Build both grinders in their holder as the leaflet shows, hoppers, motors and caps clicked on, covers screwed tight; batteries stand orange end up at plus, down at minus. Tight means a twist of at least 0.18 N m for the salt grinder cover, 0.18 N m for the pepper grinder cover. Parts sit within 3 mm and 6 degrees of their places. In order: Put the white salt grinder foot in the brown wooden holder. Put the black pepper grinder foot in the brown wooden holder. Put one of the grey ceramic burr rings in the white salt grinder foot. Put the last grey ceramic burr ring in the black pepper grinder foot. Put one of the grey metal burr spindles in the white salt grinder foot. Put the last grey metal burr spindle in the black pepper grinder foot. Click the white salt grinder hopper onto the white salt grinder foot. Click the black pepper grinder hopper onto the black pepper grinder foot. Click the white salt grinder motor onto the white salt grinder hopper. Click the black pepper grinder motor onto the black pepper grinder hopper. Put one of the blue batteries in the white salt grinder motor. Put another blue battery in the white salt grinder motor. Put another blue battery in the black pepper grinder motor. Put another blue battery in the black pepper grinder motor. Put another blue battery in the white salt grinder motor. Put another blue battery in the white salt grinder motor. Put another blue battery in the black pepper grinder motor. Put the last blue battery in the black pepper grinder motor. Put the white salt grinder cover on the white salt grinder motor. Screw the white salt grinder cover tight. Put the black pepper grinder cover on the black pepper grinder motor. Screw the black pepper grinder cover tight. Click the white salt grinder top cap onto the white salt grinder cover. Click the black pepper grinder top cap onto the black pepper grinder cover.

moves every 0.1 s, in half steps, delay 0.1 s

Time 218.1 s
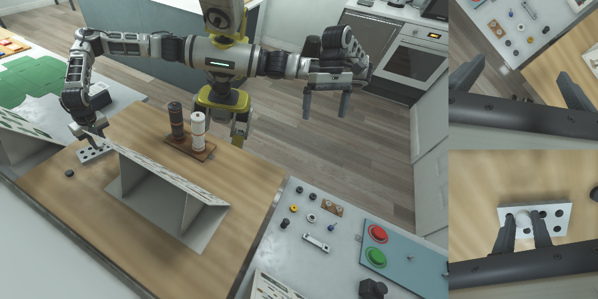C549 R393662392500600499438499421024e381596460 L585604376507588453401500485110e632596432

R580434561502460499500e497490537
R594436542502454499500e502482507
R604438529502450501500e506478481
R608438517502450501500e509466461
R607438511502448499500e518456447
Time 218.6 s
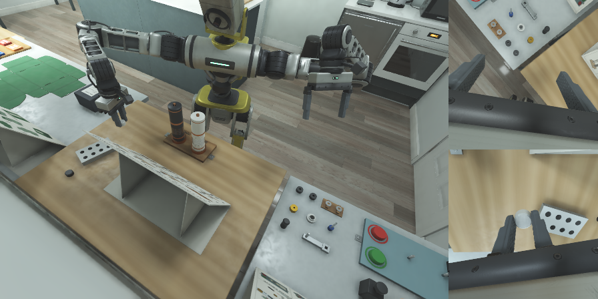C549 R416645405499600499474499403024e380593469 L585604376507588453401500485110e632596432

R610436503502448499500e525446436
R609434499501450498500e532444432
R606432494501454498500e542440429
R603430489500458500500e553438428
R602426486500466500500e562436431
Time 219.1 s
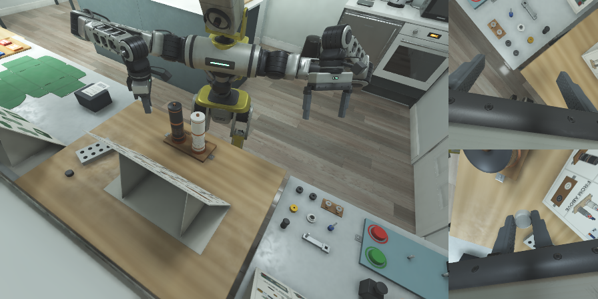C549 R444627405499600499519500402024e387579452 L585604376507588452401500485110e632596432

R600426486501478498500e568438439
R601428484501488498500
R603434483
R601470484
R593528488
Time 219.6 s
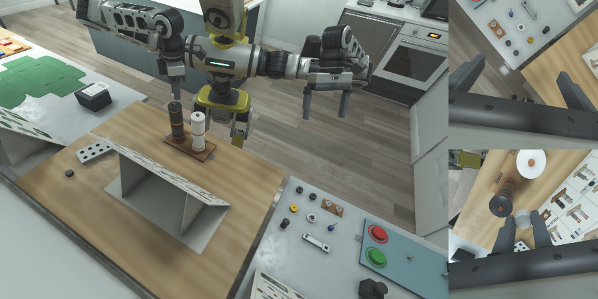C549 R472608401499600500533500406024e406563436 L585604376507588453401500485110e632596432

R573566492
R549578498e533512466
R525560501
R508528500
hold
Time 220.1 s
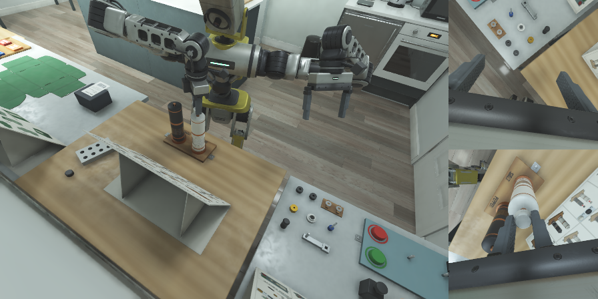C549 R486623400500600500533500406024e419563425 L585604376507588453401500485110e632596432

hold
hold
R500508500
R500514500
R500514500
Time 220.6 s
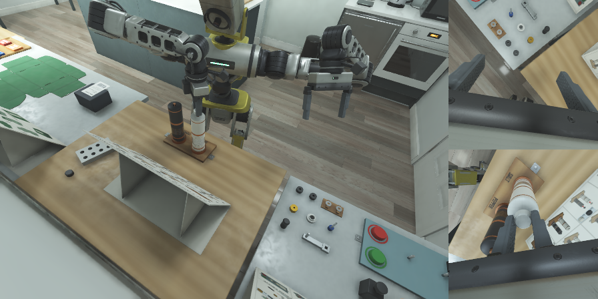C549 R486624400500600500533500406024e419563424 L585604376507588453401500485110e632596432

R500512500
R500508500
R500506500
hold
hold
